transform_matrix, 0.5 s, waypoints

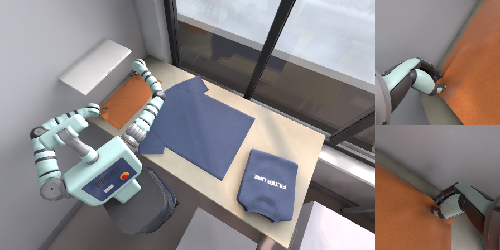R 649 -551 13, 2 0 -100, 100 -9 2, 6, tips 14 34 102, 17 51 105, 3 53 104. L 548 -151 14, 4 0 -100, -100 4 -4, 14, tips 13 -28 103, 18 -54 105, 3 -55 105. Base. Camera -419 -191 1151, 36 -28 -89, -66 -75 -3
right matrix: 0.086 0.996 0.019 0.649 0.996 -0.086 0.002 -0.551 0.003 0.018 -1.000 0.013; gripper: 0.006; thumb: 0.014 0.034 0.102; index: 0.017 0.051 0.105; middle: 0.003 0.053 0.104
left matrix: -0.043 -0.998 0.044 0.548 -0.999 0.043 -0.003 -0.151 0.001 -0.044 -0.999 0.014; gripper: 0.014; thumb: 0.013 -0.028 0.103; index: 0.018 -0.054 0.105; middle: 0.003 -0.055 0.105
base: 0.000 0.000 0.000

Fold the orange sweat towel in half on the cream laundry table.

right matrix: 0.078 0.997 -0.001 0.644 0.997 -0.078 0.000 -0.551 0.000 -0.001 -1.000 0.009; gripper: 0.000; thumb: 0.018 0.060 0.087; index: 0.016 0.029 0.095; middle: 0.004 0.041 0.100
left matrix: -0.043 -0.998 0.040 0.543 -0.999 0.043 -0.002 -0.152 0.000 -0.040 -0.999 0.011; gripper: 0.000; thumb: 0.017 -0.063 0.084; index: 0.016 -0.030 0.094; middle: 0.003 -0.041 0.099
